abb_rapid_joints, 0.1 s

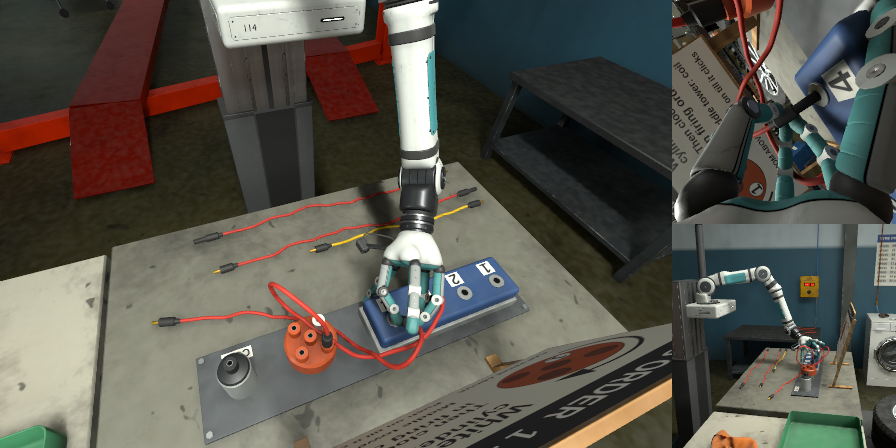R joints -17 72 87 -119 45 54, 748 51 116, 73 -43 -53, 38 90 -21, 13, tips 0 -15 146, 110 -40 130, 8 12 146, -6 13 145, -89 -29 145. Torso joints 894. Base. Camera 930 -163 637, -61 26 -75, 36 93 2
MoveAbsJ [-17.3,71.8,87.4,-118.9,45.3,54.3], vmax, fine, tool0;
g_MoveTo 12.9;
Set_thumb [0.0,-14.5,145.7];
Set_index [110.2,-40.3,129.9];
Set_middle [7.6,12.3,146.0];
Set_ring [-6.2,12.9,145.4];
Set_little [-89.5,-28.6,145.1];
Set_torso [894.0];
Set_base [0.0,0.0,0.0];

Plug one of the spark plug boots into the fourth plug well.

MoveAbsJ [-17.1,73.4,85.6,-120.5,46.0,56.1], vmax, fine, tool0;
g_MoveTo 0.0;
Set_thumb [0.0,9.3,129.3];
Set_index [105.2,-34.3,134.9];
Set_middle [-4.6,-6.3,131.8];
Set_ring [4.1,-5.3,132.3];
Set_little [-89.4,-28.6,145.2];
Set_base [-0.2,0.0,0.0];
